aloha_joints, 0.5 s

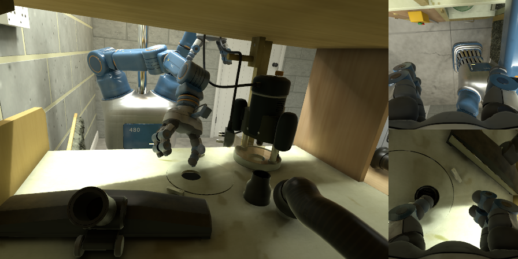R joints -46 96 -83 43 44 50 90, 714 47 79, 58 -26 -77, 15 -90 41, 62, tips 0 -45 117, 15 39 117, -15 39 117. L joints -9 5 1 101 -20 78 105, 395 210 303, 0 0 -100, 0 -100 0, 115, tips 0 72 116, 15 -71 117, -15 -71 117. Torso joints 45. Camera 1201 -71 306, -91 28 -31, 27 96 9
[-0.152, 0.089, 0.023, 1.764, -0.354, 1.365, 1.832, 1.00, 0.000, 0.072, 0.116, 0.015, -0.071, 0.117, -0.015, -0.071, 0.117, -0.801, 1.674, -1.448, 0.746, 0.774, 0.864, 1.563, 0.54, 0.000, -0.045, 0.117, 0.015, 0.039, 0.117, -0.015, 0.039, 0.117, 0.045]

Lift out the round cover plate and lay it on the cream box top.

[-0.152, 0.091, 0.023, 1.763, -0.354, 1.366, 1.833, 1.00, 0.000, 0.072, 0.116, 0.015, -0.071, 0.117, -0.015, -0.071, 0.117, -0.740, 1.692, -1.453, 0.667, 0.766, 0.868, 1.586, 0.63, 0.000, -0.048, 0.115, 0.015, 0.047, 0.117, -0.015, 0.047, 0.117, 0.045]
